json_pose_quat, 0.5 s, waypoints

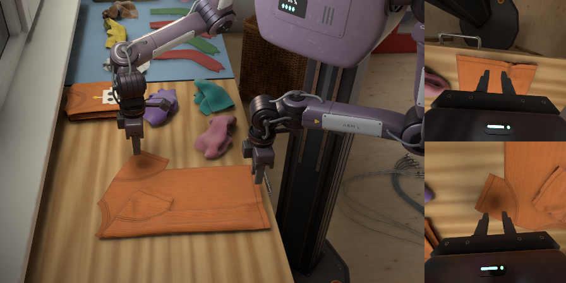R 258 -396 832, 0 0 -100, 71 70 0, 29. L 149 -62 835, 0 0 -100, 71 70 0, 26. Base. Camera 959 359 1717, -62 -44 -65, -59 80 3
{"right": {"position": [0.258, -0.396, 0.832], "rotation": [0.000, -0.387, -0.922, -0.001], "gripper": 0.029}, "left": {"position": [0.149, -0.062, 0.835], "rotation": [0.000, -0.386, -0.922, -0.001], "gripper": 0.026}, "base": [0.000, 0.000, 0.000]}

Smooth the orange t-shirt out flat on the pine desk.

{"right": {"position": [0.237, -0.410, 0.822], "rotation": [0.000, -0.387, -0.922, 0.000]}, "left": {"position": [0.099, -0.106, 0.826], "rotation": [0.001, -0.386, -0.922, 0.000]}}
